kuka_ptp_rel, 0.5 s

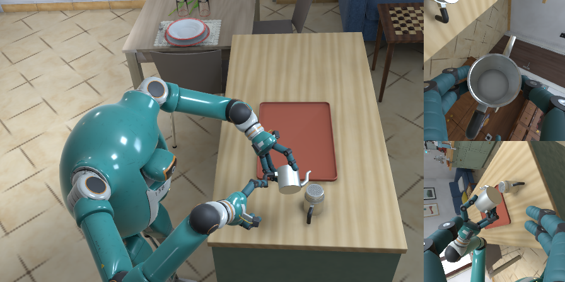R joints 67 63 -16 99 -76 75 -24, 525 -156 344, 36 76 -55, -12 -55 -83, 88, tips 0 -53 146, 12 52 147, -12 52 147. L joints 63 35 -25 116 -141 82 46, 565 39 259, 74 -45 -51, 55 -4 83, 61, tips 0 40 145, 12 -38 146, -12 -39 146. Torso joints 477. Base. Camera 750 -956 1415, -28 65 -70, 95 31 -9

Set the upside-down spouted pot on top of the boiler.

R: PTP_REL {A1 6.84, A2 -6.18, A3 -7.38, A4 -13.82, A5 1.91, A6 4.69, A7 10.12}
L: PTP_REL {A1 1.49, A2 -8.74, A3 -0.32, A4 0.20, A5 -9.98, A6 0.63, A7 13.73}
L: GRIP(46.4)
